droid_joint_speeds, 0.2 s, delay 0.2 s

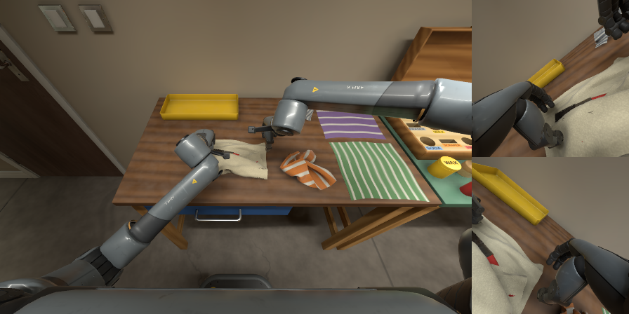R joints 82 63 -88 104 -124 57 -106, 578 -114 932, 1 0 -100, 100 -2 1, 49, tips 17 14 124, 26 78 125, 6 80 125, -16 80 121. L joints 13 22 -37 111 -9 -72 48, 574 100 888, 21 0 -98, -98 -1 -21, 48, tips 17 -15 123, 26 -79 125, 6 -80 125, -16 -81 121. Torso joints 668. Base. Head 0 52. Camera 126 0 1416, 62 0 -79, 0 -100 0

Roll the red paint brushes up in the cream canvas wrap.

[0.04, 0.08, 0.02, 0.08, 0.10, 0.03, -0.07, 0.49, 0.000, 0.000, 0.000, 0.000, 0.000, 0.000, 0.000, 0.000, 0.000, 0.000, 0.000, 0.000, -0.01, 0.00, -0.01, -0.03, -0.01, 0.04, 0.01, 0.48, 0.000, 0.000, 0.000, 0.000, 0.000, 0.000, 0.000, 0.000, 0.000, 0.000, 0.000, 0.000, 0.000, 0.000, 0.000, 0.00, 0.00, 0.00]
